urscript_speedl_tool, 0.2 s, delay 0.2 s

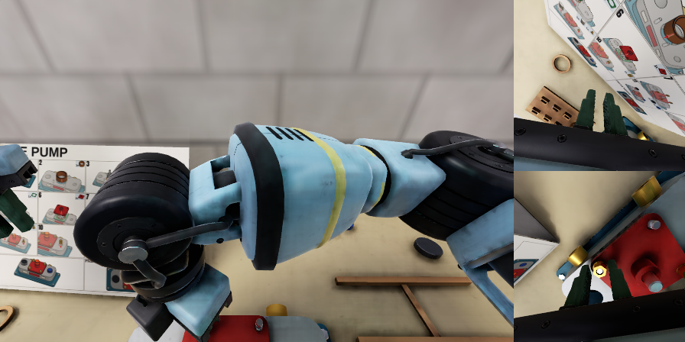R -87 308 112, 0 100 0, 87 0 -50, 26. L -386 223 206, 0 100 1, 87 0 50, 14. Base. Camera 409, 0 51 86, 100 0 0

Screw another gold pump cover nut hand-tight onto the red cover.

speedl(in_tool([0.001, 0.000, -0.002, 0.00, 0.00, -2.03]), a=5) # right
rq_move(194) # right
speedl(in_tool([0.000, 0.000, 0.000, 0.00, 0.00, 0.00]), a=5) # left
rq_move(223) # left
set_base([0.000, 0.000, 0.00])
